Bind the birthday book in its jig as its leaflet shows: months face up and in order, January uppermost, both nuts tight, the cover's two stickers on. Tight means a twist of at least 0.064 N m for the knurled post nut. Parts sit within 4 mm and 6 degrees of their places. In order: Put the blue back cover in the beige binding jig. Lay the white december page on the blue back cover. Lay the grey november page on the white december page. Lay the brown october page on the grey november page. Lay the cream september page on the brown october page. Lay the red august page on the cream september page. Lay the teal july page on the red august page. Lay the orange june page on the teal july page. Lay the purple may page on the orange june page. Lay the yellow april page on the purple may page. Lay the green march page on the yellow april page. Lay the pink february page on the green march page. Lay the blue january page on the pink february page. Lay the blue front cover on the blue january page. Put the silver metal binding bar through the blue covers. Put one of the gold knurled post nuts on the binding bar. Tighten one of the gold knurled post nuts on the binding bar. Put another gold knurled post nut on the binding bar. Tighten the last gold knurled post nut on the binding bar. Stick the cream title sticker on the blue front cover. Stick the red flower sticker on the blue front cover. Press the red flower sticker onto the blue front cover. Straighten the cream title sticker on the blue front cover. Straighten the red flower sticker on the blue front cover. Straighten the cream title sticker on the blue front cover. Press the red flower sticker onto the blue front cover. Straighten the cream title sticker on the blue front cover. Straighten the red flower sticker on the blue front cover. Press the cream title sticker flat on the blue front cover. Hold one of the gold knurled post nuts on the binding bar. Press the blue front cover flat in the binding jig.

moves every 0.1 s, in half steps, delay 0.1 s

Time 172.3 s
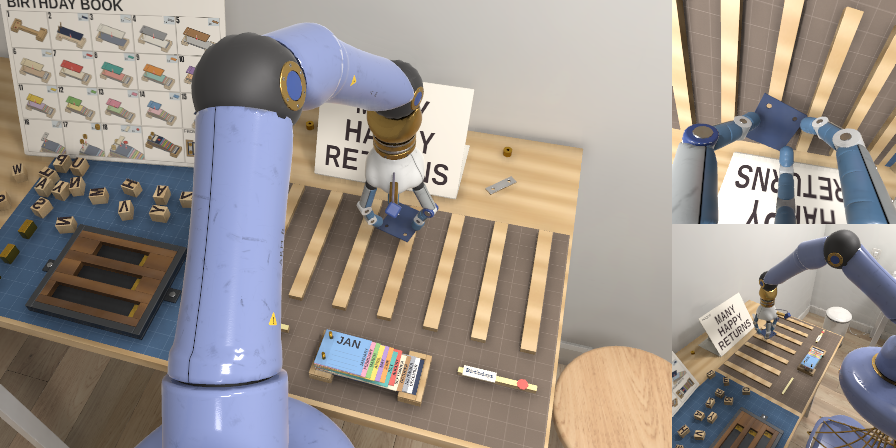C552 R508708416500600501421499562049t500461647i523517650m477517650e473595362

R478498428498568499500
R478498428497570501500
R475500429497570501500
R475500429497566501500
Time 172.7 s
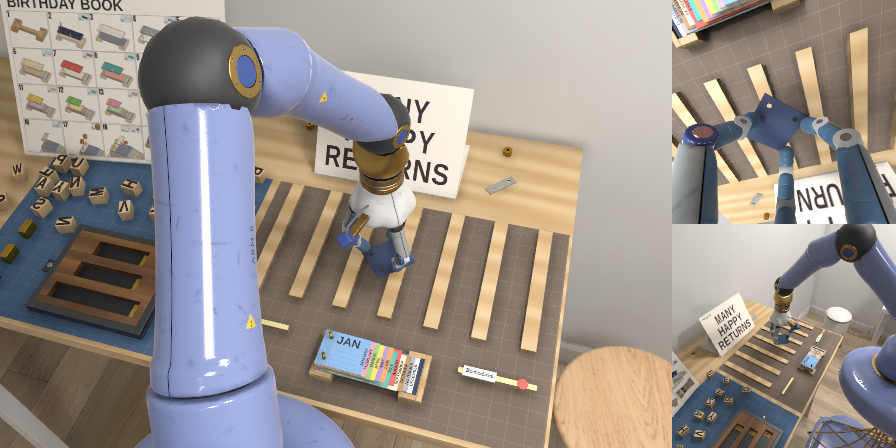C552 R502707400500600501463499593049t500461647i523517650m477517650e466587356

R475498425498564499500e468474474
R474498420498562499500e469474470
R471500412500552500500e479472466
R470502410499538502500
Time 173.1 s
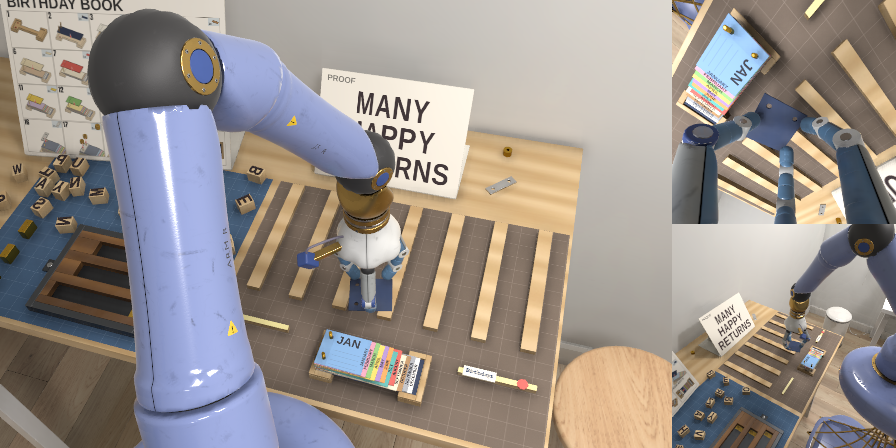C552 R497707384500600501512499599049t500461647i523517650m477517650e460581349

R477506430497520501500
R484508455
R491508475
R496504488
